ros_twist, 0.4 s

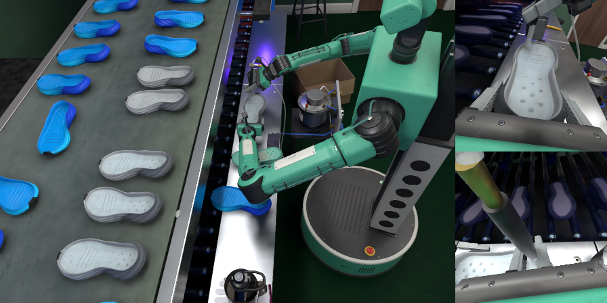R 658 -172 803, 74 31 -60, 39 -92 0, 15. L 595 -46 721, 25 -88 -41, -96 -27 -1, 97. Base. Camera 151 981 1920, 32 -53 -78, -92 -38 -11

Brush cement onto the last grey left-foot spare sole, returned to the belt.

right_twist: {linear: {x: -0.138, y: 0.028, z: 0.001}, angular: {x: 0.00, y: 0.00, z: 0.00}}
right_gripper: {position: 0.000}
left_twist: {linear: {x: -0.001, y: -0.002, z: 0.000}, angular: {x: 0.00, y: 0.00, z: 0.00}}
left_gripper: {position: 0.091}
cmd_vel: {linear: {x: 0.000, y: 0.000}, angular: {z: 0.000}}
